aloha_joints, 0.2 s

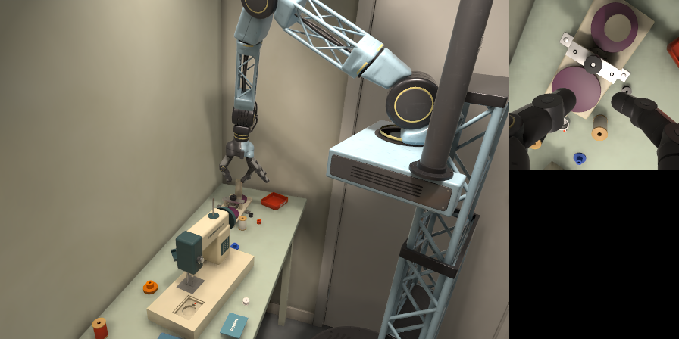R joints -18 56 -22 111 66 20 74, 679 4 167, 11 2 -99, -65 -75 -8, 36, tips 0 -31 176, 30 122 160, 0 28 178, -30 122 160. Torso joints 766. Camera -188 999 817, 56 -72 -42, -78 -63 3
[-0.311, 0.969, -0.381, 1.946, 1.144, 0.348, 1.293, 0.24, 0.000, -0.031, 0.176, 0.030, 0.122, 0.160, 0.000, 0.028, 0.178, -0.030, 0.122, 0.160, 0.766]

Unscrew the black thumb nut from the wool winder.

[-0.392, 1.060, -0.498, 1.849, 1.071, 0.499, 1.531, 0.24, 0.000, -0.031, 0.175, 0.030, 0.126, 0.156, 0.000, 0.029, 0.178, -0.030, 0.126, 0.156, 0.766]
